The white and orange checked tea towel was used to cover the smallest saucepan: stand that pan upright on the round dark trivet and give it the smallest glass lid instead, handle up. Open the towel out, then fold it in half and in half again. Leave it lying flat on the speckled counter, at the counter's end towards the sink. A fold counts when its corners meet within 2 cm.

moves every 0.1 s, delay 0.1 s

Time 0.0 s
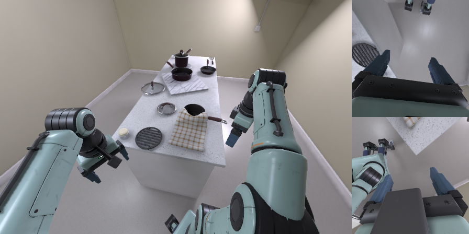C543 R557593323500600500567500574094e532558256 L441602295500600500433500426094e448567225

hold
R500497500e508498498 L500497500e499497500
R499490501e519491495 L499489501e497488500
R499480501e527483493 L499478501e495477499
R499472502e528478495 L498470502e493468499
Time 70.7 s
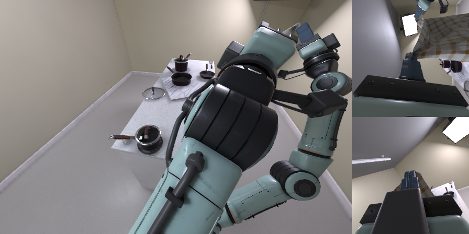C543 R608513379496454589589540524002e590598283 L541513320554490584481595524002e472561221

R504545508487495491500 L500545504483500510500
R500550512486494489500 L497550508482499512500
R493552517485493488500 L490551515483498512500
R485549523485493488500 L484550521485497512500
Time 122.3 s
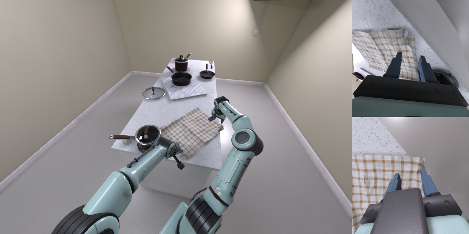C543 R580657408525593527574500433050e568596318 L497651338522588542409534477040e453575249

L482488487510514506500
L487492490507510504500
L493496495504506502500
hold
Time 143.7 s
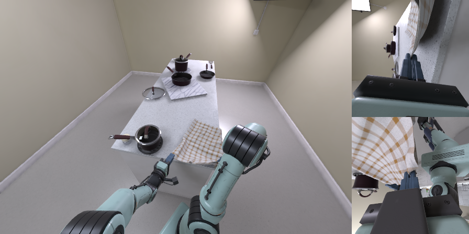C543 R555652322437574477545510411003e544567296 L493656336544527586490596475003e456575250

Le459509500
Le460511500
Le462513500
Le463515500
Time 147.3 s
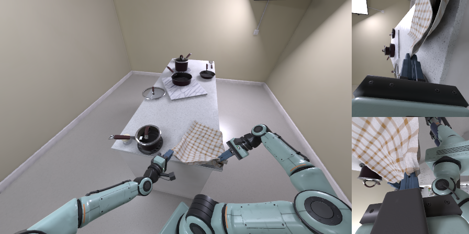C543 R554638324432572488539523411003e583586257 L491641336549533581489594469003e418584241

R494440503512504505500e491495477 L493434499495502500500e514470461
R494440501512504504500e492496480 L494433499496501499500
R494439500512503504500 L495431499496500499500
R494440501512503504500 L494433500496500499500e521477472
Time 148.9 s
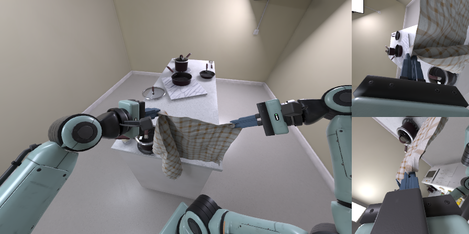C543 R544571317423558526523564427003e574580244 L480566329551544574490588454003e436565217

R497545491497499497500 L497544491
R499551499498500496500 L499552499498500501500
R500553503499500496500 L499554503498500501500
R500546502499500496500e507512488 L500547502498500500500
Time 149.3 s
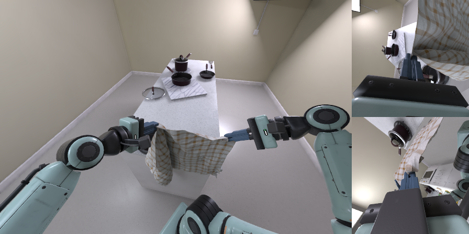C543 R542588315425562523526560425003e575585234 L479583326551546573490587452003e434565210

R501535501 L501535501498500500500
R501522501499500498500 L501522500
L501510500
R500504501500500499500
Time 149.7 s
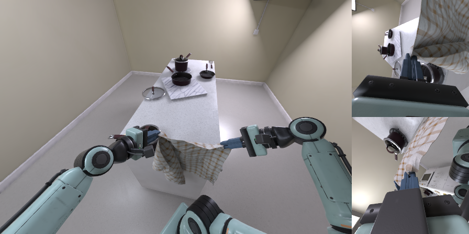C543 R542597315426564523528559424003e576587233 L479592326551547572490587451003e432565211

R499501500
hold
hold
hold
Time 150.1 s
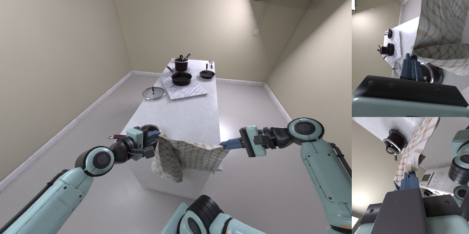C543 R542598315427564523528559424003e576587233 L479592326551547572490587451003e433565211

L499500500
hold
hold
hold
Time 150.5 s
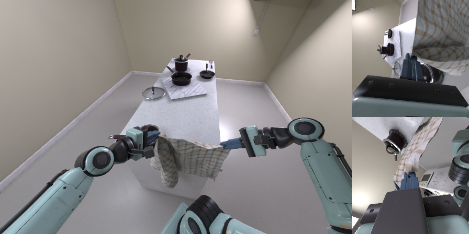C543 R542598315427564523528559424003e576587233 L479592326551547572490587451003e432565210

hold
hold
hold
hold
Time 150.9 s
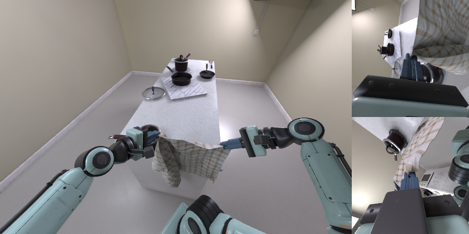C543 R542598315427564523528559424003e576587233 L479592326551547572490587451003e432565210

hold
hold
hold
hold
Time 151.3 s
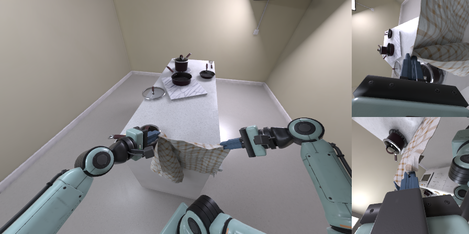C543 R542598315427564523528559424003e576587233 L479592326551547572490587451003e432565210

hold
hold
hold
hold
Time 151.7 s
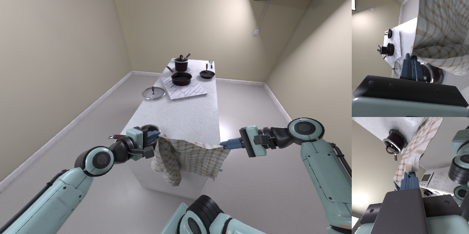C543 R542598315427564523528559424003e576587233 L479592326551547572490587451003e432565210

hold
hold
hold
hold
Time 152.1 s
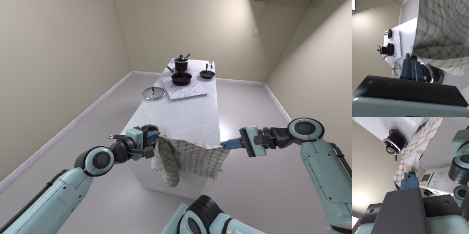C543 R542598315427564523528559424003e576587233 L479592326551547572490587451003e432565210

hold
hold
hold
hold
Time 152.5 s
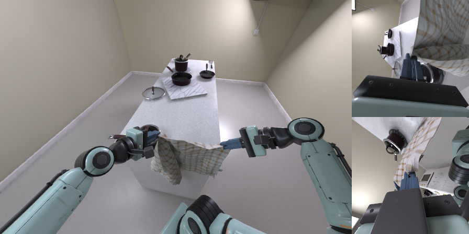C543 R542598315427564523528559424003e576587233 L479592326551547572490587451003e432565210

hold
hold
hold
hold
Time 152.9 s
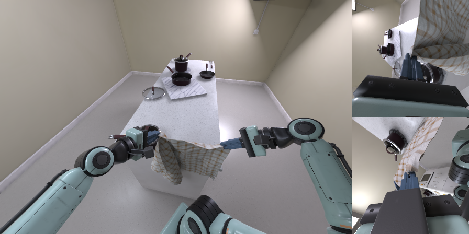C543 R542598315427564523528559424003e576587233 L479592326551547572490587451003e432565210

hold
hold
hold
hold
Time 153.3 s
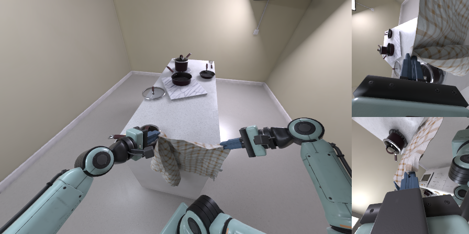C543 R542598315427564523528559424003e576587233 L479592326551547572490587451003e432565210

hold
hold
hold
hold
